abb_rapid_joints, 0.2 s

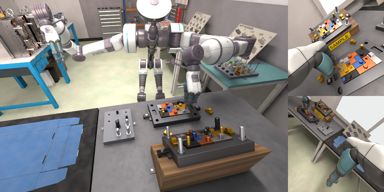R joints 35 72 53 110 97 -107 -10, 480 -596 250, 1 0 -100, 90 44 1, 119, tips 21 -14 152, 30 130 154, 6 130 155. L joints 134 52 -89 118 62 -83 75, 748 167 90, 0 -1 -100, -99 -13 0, 0, tips 21 -43 153, 25 -70 155, 8 -54 81. Torso joints 278. Base. Camera 1270 -65 573, -77 -1 -64, 0 100 -1
T_ROB_R: MoveAbsJ [34.6,72.3,53.3,110.4,97.3,-106.9,-10.1], vmax, fine, tool0;
T_ROB_R: g_MoveTo 119.0;
T_ROB_R: Set_thumb [21.3,-13.6,151.9];
T_ROB_R: Set_index [29.9,129.6,153.6];
T_ROB_R: Set_middle [5.8,130.3,154.5];
T_ROB_L: MoveAbsJ [133.9,51.6,-89.3,117.6,62.1,-82.8,75.0], vmax, fine, tool0;
T_ROB_L: g_MoveTo 0.0;
T_ROB_L: Set_thumb [21.1,-43.3,153.1];
T_ROB_L: Set_index [25.1,-70.3,155.4];
T_ROB_L: Set_middle [7.7,-53.6,81.1];
Set_torso [278.3];
Set_base [0.0,0.0,0.0];

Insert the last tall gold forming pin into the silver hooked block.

T_ROB_R: Set_thumb [21.2,-13.5,151.9];
T_ROB_R: Set_index [30.0,129.5,153.6];
T_ROB_L: MoveAbsJ [133.7,51.8,-89.3,117.7,62.0,-82.8,74.8], vmax, fine, tool0;
T_ROB_L: Set_thumb [22.9,-52.2,150.8];
T_ROB_L: Set_index [26.1,-60.8,152.4];
T_ROB_L: Set_middle [7.7,-53.6,81.2];
Set_base [0.0,0.1,0.0];
